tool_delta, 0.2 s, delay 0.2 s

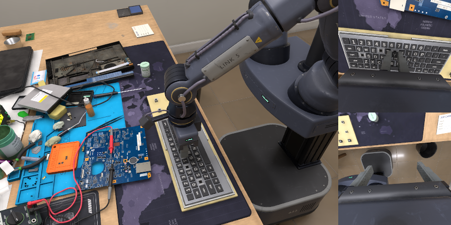R -5 291 967, 0 100 0, -26 0 97, 110. L 7 550 425, 0 100 0, -26 1 97, 14. Base. Camera 596, -4 69 72, 100 6 0

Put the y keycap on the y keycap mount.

R500500500 L500501506500500500486 B500500500
